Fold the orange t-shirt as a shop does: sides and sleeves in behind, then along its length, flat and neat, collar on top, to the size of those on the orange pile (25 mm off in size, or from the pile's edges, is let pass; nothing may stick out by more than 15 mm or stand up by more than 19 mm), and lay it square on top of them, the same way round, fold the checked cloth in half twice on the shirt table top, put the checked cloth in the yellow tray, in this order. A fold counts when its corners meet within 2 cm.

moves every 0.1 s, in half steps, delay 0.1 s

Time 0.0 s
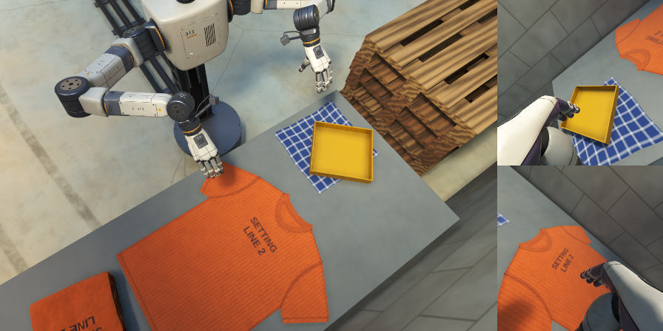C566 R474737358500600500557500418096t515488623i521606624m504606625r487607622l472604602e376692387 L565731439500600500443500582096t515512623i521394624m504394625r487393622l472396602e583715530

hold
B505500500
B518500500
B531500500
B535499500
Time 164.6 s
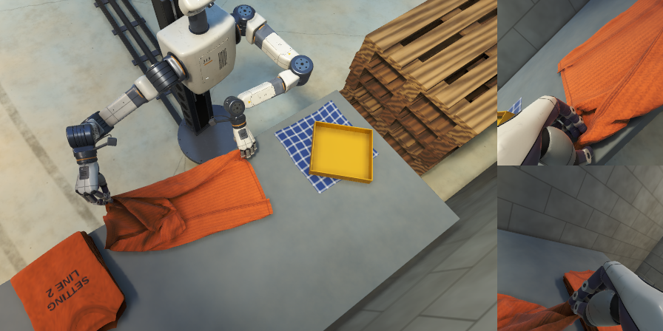C566 R389745324524591466495466406000t515545624i524549625m504551628r487547622l473549610e352772410 L500800396500600499459501591020t515472624i521437625m504436625r488436622l472433610e560749465

Lt500496500i500506500m500505500r500506500l500506500
Lt500496500i500506500r500506500l500506500
L501508502t500496500i500505500m500505500r500506500l500506500
L501508502t500495500i500506500m500505500r500506500l500506500
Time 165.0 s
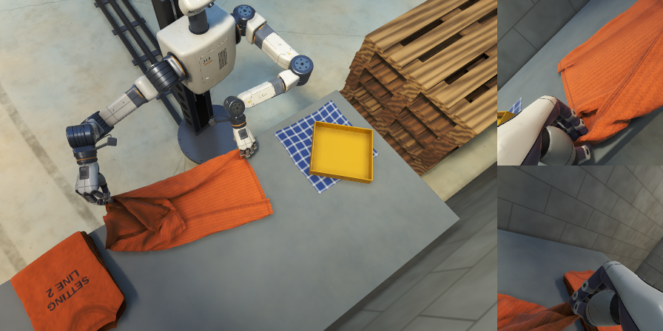C566 R389745324524591466495466406000t515545624i524549625m504551628r487547622l473549610e352772410 L500799396500600499459501591011t515468624i521442626m504441625r488443622l472439610e560749465

L501506502t500495500i500506500r500506500l500506500
Lt500494500i500507499m500505500r500506500l500506500
Lt500494500i500501499m500505500r500505499l500506500
Lt500493499m500505500l500505500
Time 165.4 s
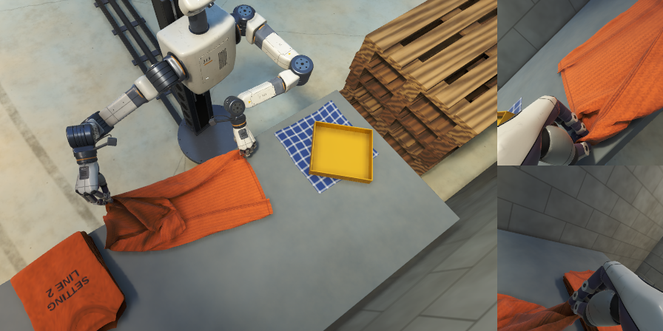C566 R389745324524591466495466406000t515545624i524549625m504551628r487547622l473549610e352772410 L500799396500600499459501591003t515465625i521447626m504446626r487451622l472447610e560749466

Lt500497499m500506499
Lt500494498i500503499m500501499r500501500
Lt501490497i500506498m500502498
L500502500t501484495i499509497m500502498
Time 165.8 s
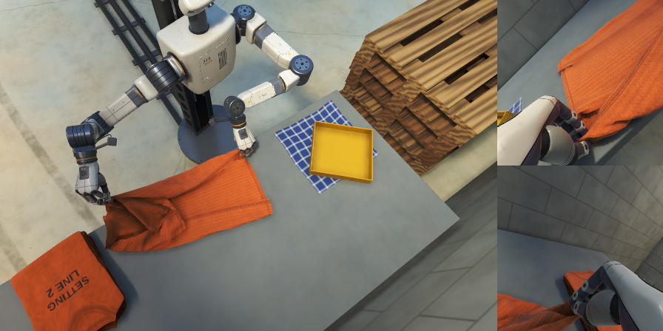C566 R389745324524591466495466406000t515545624i524549625m504551628r487547622l473549610e352772410 L500799396500600499459501591002t515464625i521446626m504449626r487453621l472451610e560749466

L501494502t502478492i499511496m500505497
L501482502
L503470501
L503458501503498501500m501505498
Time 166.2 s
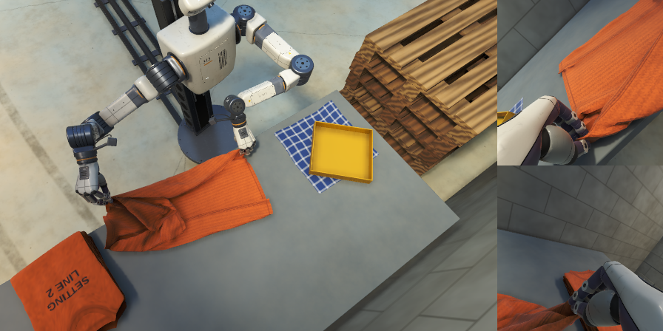C566 R389745323524591466495466406000t515545624i524549625m504551628r487547622l473549610e352772410 L500797397500600499459501591000t515462625i521446626m503448625r487453621l472451610e560748466

L504450502
L502450503
L502456503
L503466501
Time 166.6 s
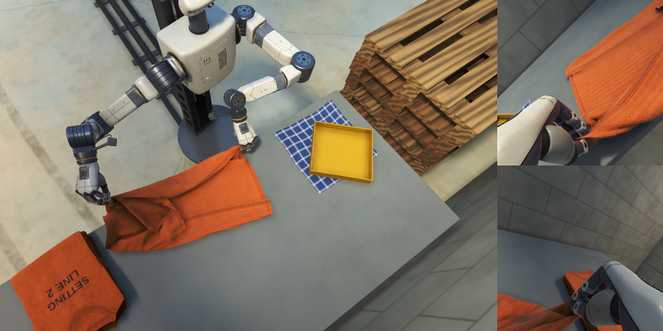C566 R389745323524591466495466406000t515545624i524549625m504551628r487547622l473549610e352772410 L500788397500600501458499591000t515461625i521446626m504448625r487453621l472451610e560744465

L503476501e499478498
L501486502
L500494500
hold
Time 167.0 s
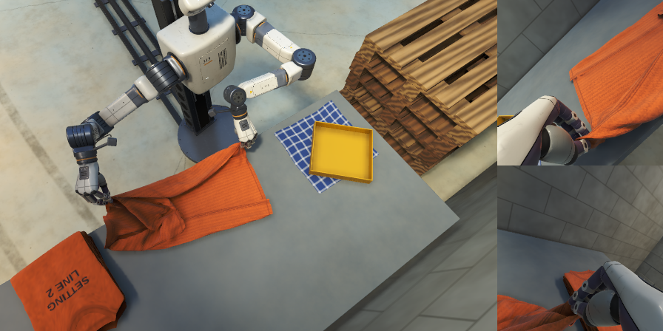C566 R389745323524591466495466406000t515545624i524549625m504551628r487547622l473549610e352772410 L501783397500600501458499591000t515461625i521446626m504448625r487453621l472451610e561740466

hold
hold
R500498500 L504490502499500498500
R500496500497500499500 L508478505496502498500
R502494499 L514464508494502497500
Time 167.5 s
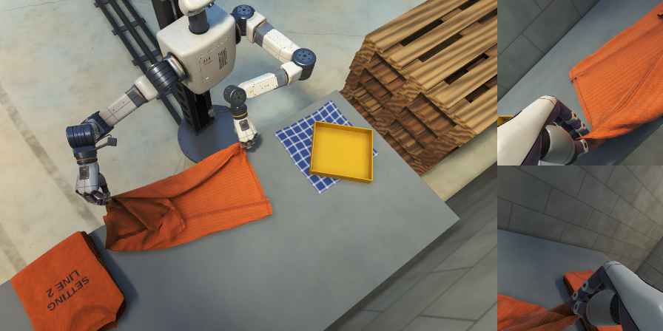C566 R389745323524591466495466406000t515545624i524549625m504551628r487547622l473549610e352772410 L501783397500600500458500591000t515461625i521446626m504448625r487453621l472451610e561739466

R503494501 L518454510492504495500
R503492501 L522440513490504492500
R503490501497500499500 L524430514489504490500
R503488501 L524424514488504491500
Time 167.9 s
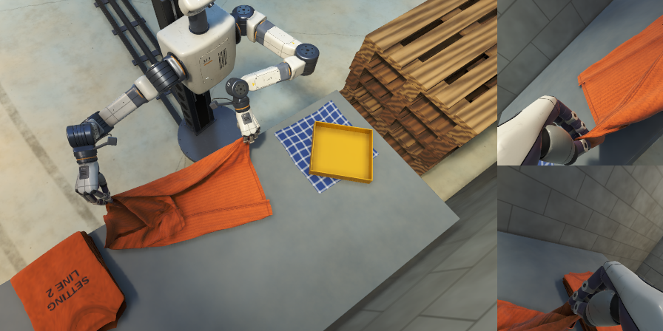C566 R390744323524590465495465406000t515545624i524549625m504551628r487547622l473549610e352772410 L504774399504600495460506592000t515461625i521446626m504448625r487453621l472451610e563735469

R503486501497500499500 L527424514488506491500e517456529
R505484501499500498500 L527424514489506493500e516456530
R505482501499500498500 L524424514490506492500e516458530
R503478501497500499500 L522424513489504490500
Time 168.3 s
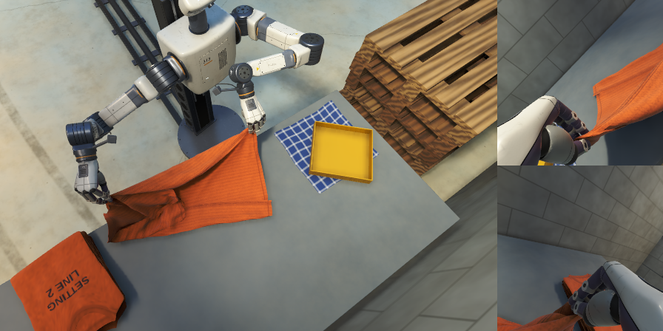C566 R391741323525590463495463407000t515545624i524549625m504551628r487547622l473549610e352771409 L510758401510599486464516592000t515461625i521446626m504448625r487453621l472451610e567726475

R503476501497500499500 L521424511489504490500
R503472501497500499500 L519422509489504493500
R504470500 L519422509489504493500
R504468500499500498500 L519422509490504492500
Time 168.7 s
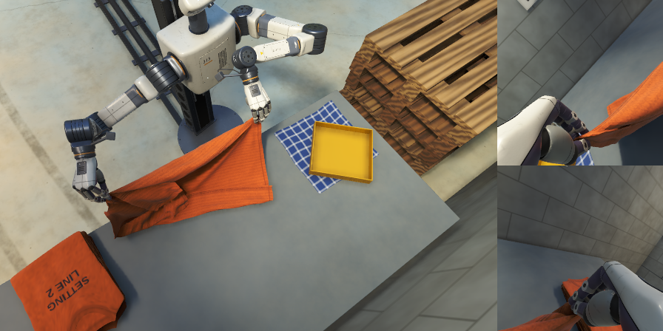C566 R391737323526589462494462408000t515545624i524549625m504551628r487547622l473549610e352769407 L514742403515596478469525591000t515461625i521446626m504448625r487453621l472451610e569719480

R504466502498500497500 L517422509490504492500e502460527
R504462502 L516422507490504492500
R503458501497500499500 L514422508490504492500
R504456500497500499500 L513420506490504492500
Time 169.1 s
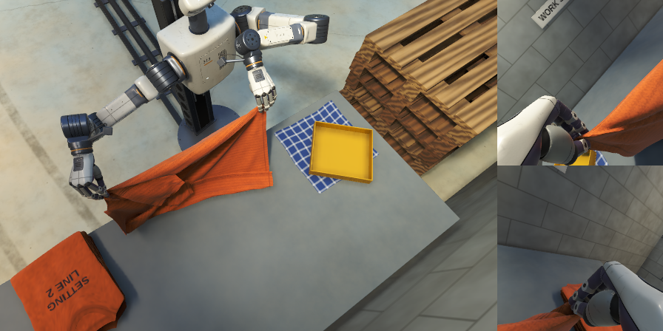C566 R392730324527588461494461408000t515545624i524549625m504551628r487547622l473549610e352765404 L518726405520594471473533590000t515461625i521446626m504448625r487453621l472451610e570711485

R505456501 L513420506490504492500
R504456502497500499500e509476476 L513420506490504492500
R504458502e513478474 L513424506490504492500
R503462501499500498500e508480482 L512432505491502493500
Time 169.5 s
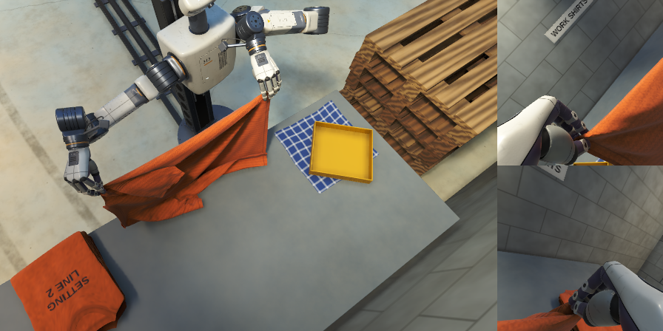C566 R393721324528587459494460409000t515545624i524549625m504551628r487547622l473549610e353759399 L521710406525590465478541589000t515461625i521446626m504448626r487453621l472451610e569705489

R503468501499500498500 L509442504492502495500
R502476499 L506458503495502496500
R500482500 L505470501495502496500
L503484501
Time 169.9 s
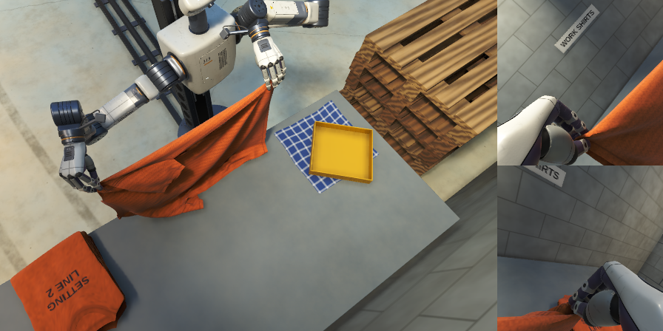C566 R394714324529586459493459409000t515545624i524549625m504551628r487547622l473549610e355755396 L523698407528587460481546587000t515461625i521446626m504448626r487453621l472451610e568701491

hold
R500500500
hold
L501500502
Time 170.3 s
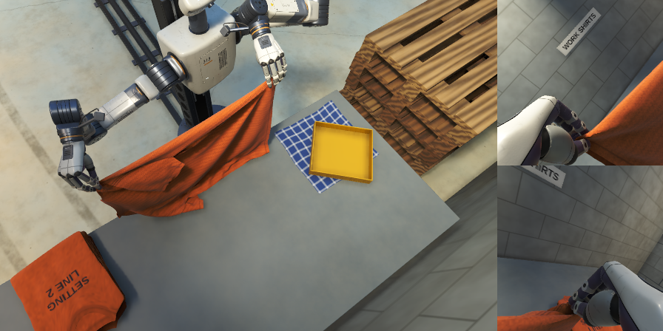C566 R394713324529586459493459409000t515545624i524549625m504551628r487547622l473549610e355754396 L523695407528587459482547586000t515461625i521446626m504448626r487453621l472451610e568700491

hold
hold
hold
L501500502
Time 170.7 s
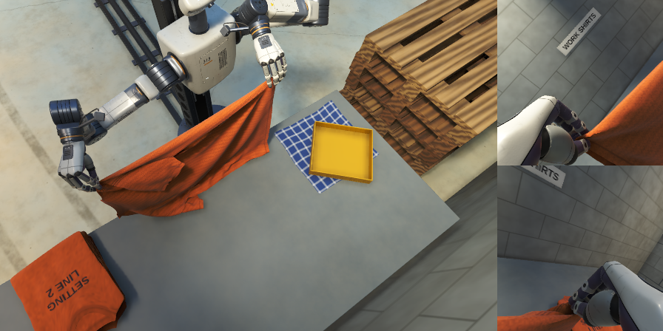C566 R394713324528586459493459409000t515545624i524549625m504551628r487547622l473549610e355754395 L523695407528587459482547586000t515461625i521446626m504448626r487453621l472451610e568700492

hold
hold
hold
B497501500
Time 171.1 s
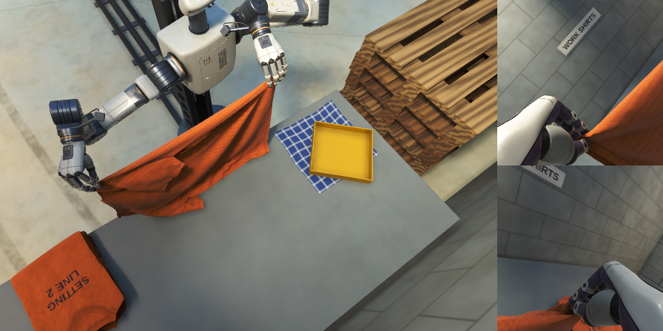C566 R394713324528586459493459409000t515545624i524549625m504551628r487547622l473549610e355754396 L523695407528587459482547586000t515461625i521446626m504448626r487453621l472451610e568700492

B488503500
R499498503 L499498503 B474505500
B460507500
R492494510497500499500 B450509500
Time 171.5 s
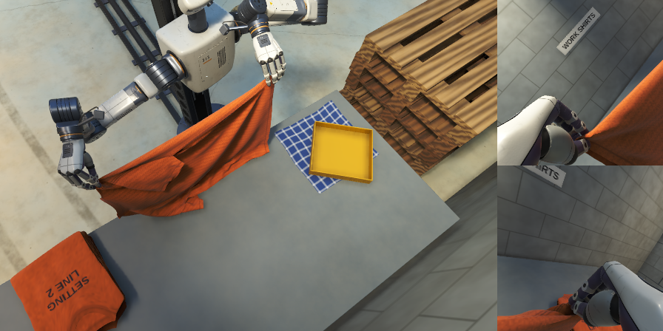C566 R392714327528587459493459409000t515545624i524549625m504551628r487547622l473549610e352754400 L522696410528587459482547587000t515461625i521446626m504448626r487453621l472451610e565700496

B443511500
B441512501
B442511501
B448510500
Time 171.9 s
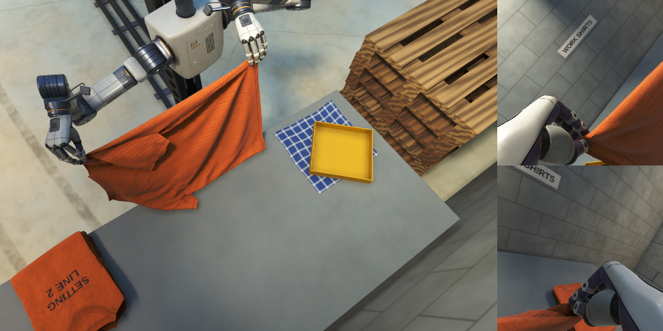C566 R378713348529586458493458409000t515545624i524549625m504551628r487547622l473549610e339754420 L507695431528587459482547586000t515461625i521446626m504448626r487453621l472451610e551700516

B457509500
R502502496 B469506500
B483503500
hold
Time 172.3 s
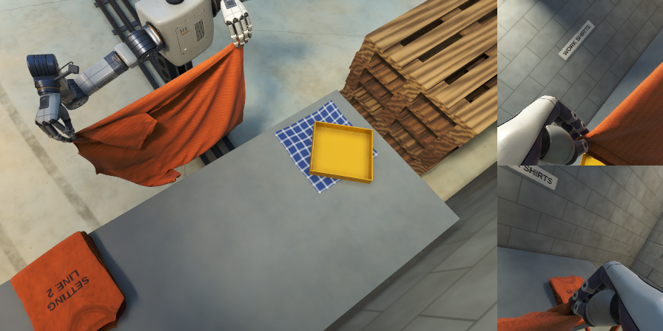C566 R366712365529586458493458410000t515545624i524549625m504551628r487547622l473549610e328754436 L496695449529586458482548586000t515461625i521446626m504448626r487453621l472451610e540700533

hold
hold
hold
hold
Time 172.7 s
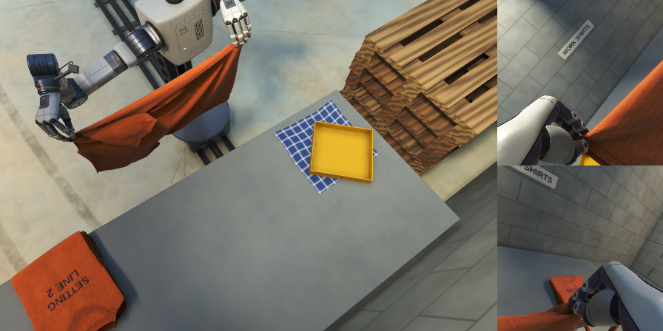C566 R366713365528586458493458409000t515545624i524549625m504551628r487547622l473549610e327754437 L496696448528587459482547586000t515461625i521446626m504448626r487453621l472451610e540700533

hold
hold
hold
hold
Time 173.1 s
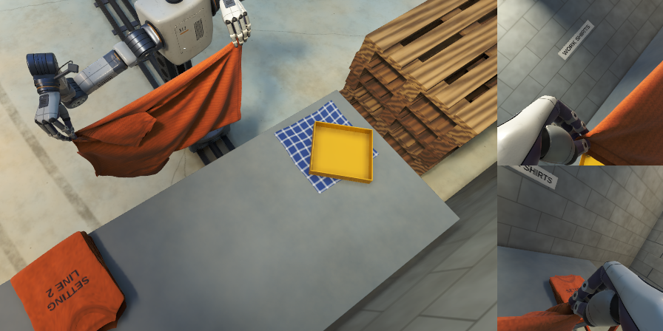C566 R366713366528586458493458409000t515545624i524549625m504551628r487547622l473549610e327754437 L496695449528587459482547586000t515461625i521446626m504448626r487453621l472451610e540700534

hold
hold
hold
hold
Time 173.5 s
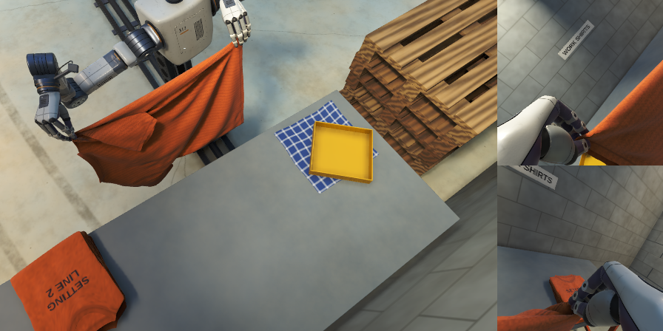C566 R366713366529586458493458409000t515545624i524549625m504551628r487547622l473549610e327754437 L496695449529587459482547586000t515461625i521446626m504448626r487453621l472451610e540700534

hold
hold
hold
R502508496 L504508495
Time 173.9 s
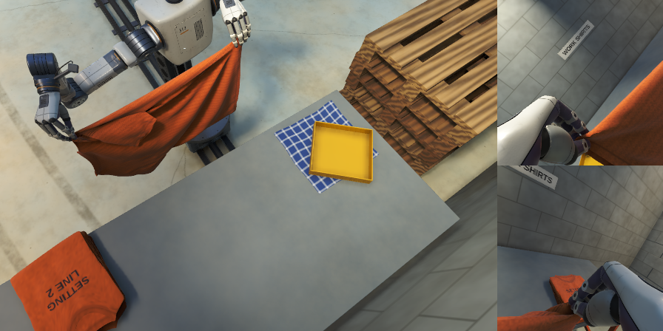C566 R366713366528586458493458409000t515545624i524549625m504551628r487547622l473549610e327754437 L496695449528587459482547586000t515461625i521446626m504448626r487453621l472451610e540700534

R505516492 L508518490
R509526488 L513532483
R510534482 L516540476
R515546477 L522552471497500499500
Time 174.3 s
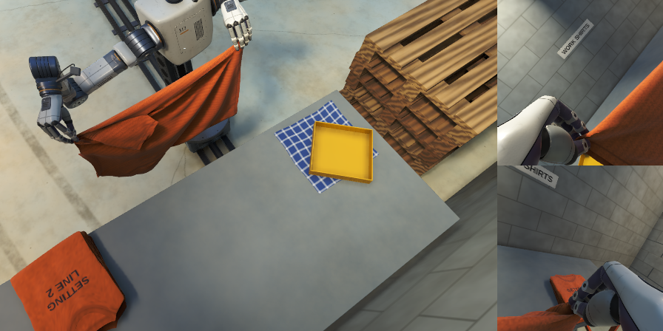C566 R367716364529586458493458409000t515545624i524549625m504551628r487547622l473549610e327756438 L497699447529587459482547586000t515461625i521446626m504448626r487453621l472451610e541702533

R517554474 L525560467
R519556473 L526564466
R517556474e496520514 L527566463499500498500
R516556472e501520509 L527564463
